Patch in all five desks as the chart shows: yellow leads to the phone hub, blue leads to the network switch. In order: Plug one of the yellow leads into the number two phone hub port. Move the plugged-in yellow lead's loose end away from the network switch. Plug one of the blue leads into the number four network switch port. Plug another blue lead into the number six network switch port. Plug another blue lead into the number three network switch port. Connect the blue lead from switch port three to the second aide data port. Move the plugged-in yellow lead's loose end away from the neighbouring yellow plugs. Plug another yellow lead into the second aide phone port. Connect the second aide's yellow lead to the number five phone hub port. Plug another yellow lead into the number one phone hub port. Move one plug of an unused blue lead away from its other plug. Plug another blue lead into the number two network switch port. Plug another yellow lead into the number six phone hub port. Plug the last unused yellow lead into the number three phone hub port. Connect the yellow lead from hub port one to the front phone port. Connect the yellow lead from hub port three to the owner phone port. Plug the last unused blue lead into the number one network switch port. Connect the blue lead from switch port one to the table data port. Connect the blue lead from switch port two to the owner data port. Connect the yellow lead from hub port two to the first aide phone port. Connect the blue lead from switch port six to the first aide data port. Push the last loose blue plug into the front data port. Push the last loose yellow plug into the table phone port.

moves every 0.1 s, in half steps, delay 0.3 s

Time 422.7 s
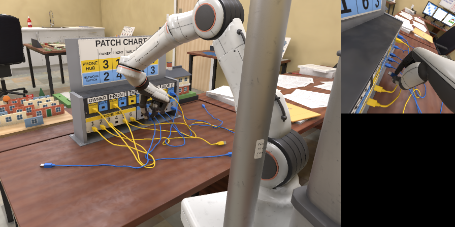C520 R479605526486597521582500557000t525558674i524574675m510564589r486561579l469559572e529501422

R500498500t497497503i499505504m499498517r500496514l501496513
Ri499505503
Rt497499502i499502502
Rt499504500i500496500r500500504
Rt500507498i501492498m500500499r500500499l501501499
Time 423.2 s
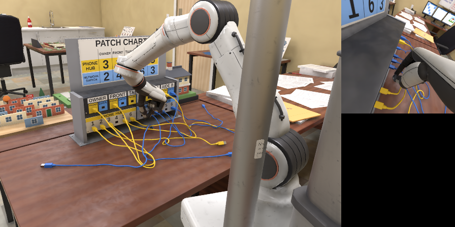C520 R478605528486597521582500557000t522556677i523578678m509562604r486557592l469555584e528502424

Rt502516494i503484494m500499495r500500496l501501496
Rt502515495l502501496
Rt500507498i501494498m500500495r500500496l501501496
Rt500502500i500498500m500500495r500500496l501501496
Rt500501499i500499500r500501496
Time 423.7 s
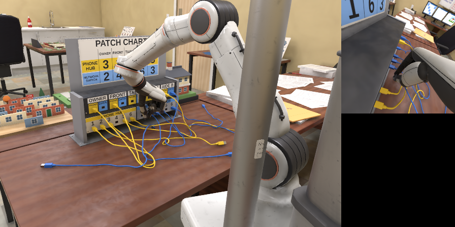C520 R478605528486597521582500557000t522559676i524574678m509561602r486557590l470556582e528502424

Rm500500496r500501497l500501497
Rm500501498r500502498
Rm500501499r500501499l500500499
Rm500501501r500501500l500499501
Rm500500501
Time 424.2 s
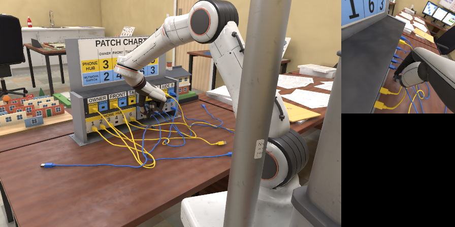C520 R478605528486597521582500557000t521557676i524575678m509562595r486559585l470558577e528502424

R505492495t500500499i500500499m500500502r500500502l501499502
R509486490t500493500i499507500m500500503r500498504l501500502
R511480482500502500500t500487500i498513500m500500503r500497505l500500504
R511474474500504500500t500487501i498514501m500500503r500497505l500500504
R505476462498516500500m500500503r500500503
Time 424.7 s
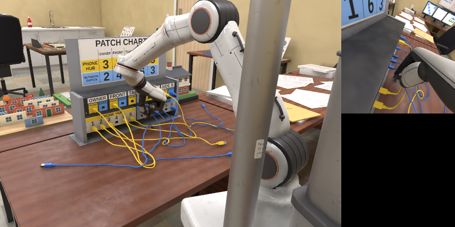C520 R478603527486597521582500557000t521556675i523576678m509562598r486558587l470556579e529501423

R497484452496532499500m500500503r500500502l500500502
R490492450497540497500m500500503r500501502l500499502
R487498453497544497500i500501500m500500503
R489502454494546499500l501499501
R491502454494546499500m499499502
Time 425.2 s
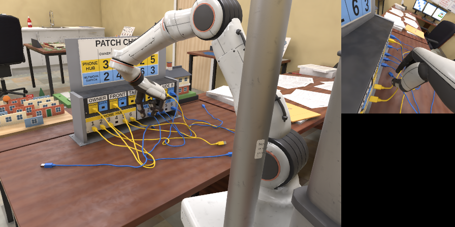C520 R479599516491597522592500539012t521543676i522590679m509563603r486556592l469556583e527500420

R499504461496540499500t500501500
R506510467496532501500
R511510474496522501500
R511506482496512501500
R508504492498506500500
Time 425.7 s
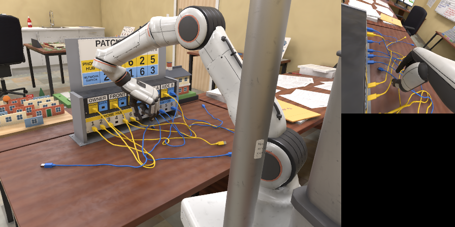C520 R478600505500598521600500502012t521543676i522591679m508562606r486557593l470555584e520506423

Ri501500500
R502500499
Rm499500500
Ri500499500
R502504499m499500499
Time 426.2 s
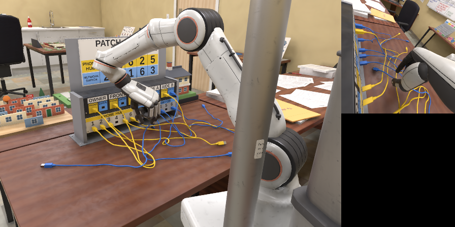C520 R479601503501598520600500496011t521544676i523590679m508562606r486557593l470555584e520507424

R502514499500502500500t500501500m500500498r500501499l500500499
R502520499500504500500t500502500i500499500m499500500r500500501l500500501
R502520499500504502500t500501500m499500500r500501500l500500499
R502518499m499500501r500500501l500500501
R502520499500502500500i501499500r499500500l501500500
R502516499m500500499r499500499l500500499
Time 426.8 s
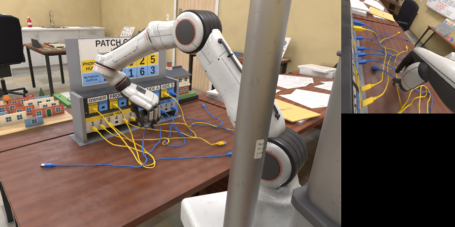C520 R479605503501598520600500494009t521545676i524589679m507562605r486557594l470555585e518508425

R502510499500502500500m499500500r499500500l501500500
R502502499t500501500
Ri502501500m498500501r500500501l500500501
hold
hold
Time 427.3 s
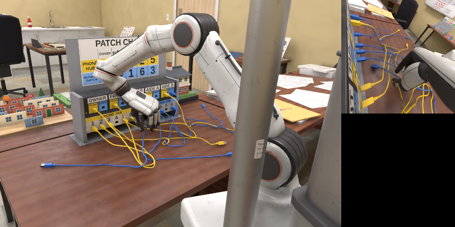C520 R479609503502598520600500492008t522545676i525588679m506562605r485557594l470555585e517510426

Rt500503500i499497500
Rt500504500i499497500
Rt500504500i500497500
Rt500504500i501496500
Rt500504500i501496500
Ri500496500
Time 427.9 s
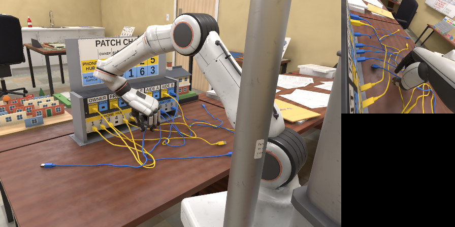C520 R479609503502598520600500492003t522549676i526585679m505562605r486557594l469555585e517510426

Rt499504500i499496500
Rt500504500i499496500m501500500
Rt500504500i499495500m502500500
Rt500504500i499495500
Rt500504500i499494499
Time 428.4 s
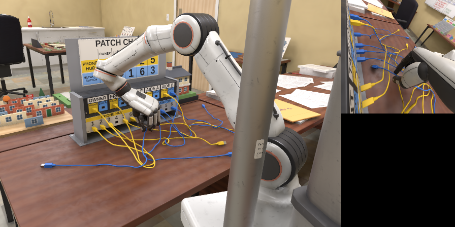C520 R479609503502598520600500492000t521555677i526579679m505562606r486557594l469555585e517510426

Rt500506500i499493499m501500500
Rt500507499i499493498
Rt501504498i500495498m501500500
Rt502509497i501489497m501500498r500500498l501500498
Rt502514495i501484495m501500495r500500496l501501496
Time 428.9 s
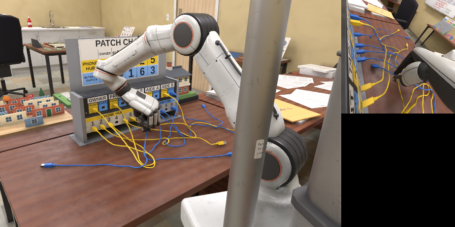C520 R479609503502598520600500492000t520557678i524577679m507562605r486557594l469555585e517510426

Rt502516495i502483494r500500496
Rm501500495r500500496l501501496
Rm501500496r500500496l501501496
Rm500500496r500501496
Rm500500496r500501496l500501497
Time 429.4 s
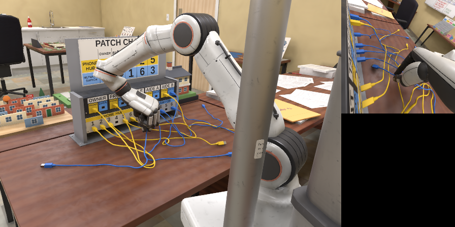C520 R479609503502598520600500492000t520558677i524574679m509562600r486557590l470556581e517510426

Rm500500496r500501496l500501497
Rm500500496r500501496l500501497
Rm500500496r500501496l500501497
Rm500501496l500501497
Rr500502498
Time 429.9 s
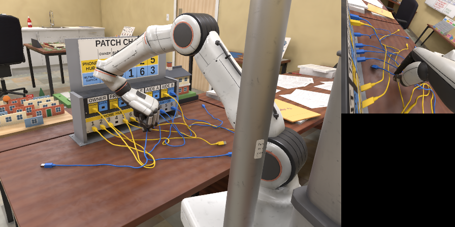C520 R479609503502598520600500492000t520558677i524575679m509562593r486558583l469558575e517510426

Rm500502498
Rr499502499
R501490496r499502499
R502480492
R503470488
R503462486
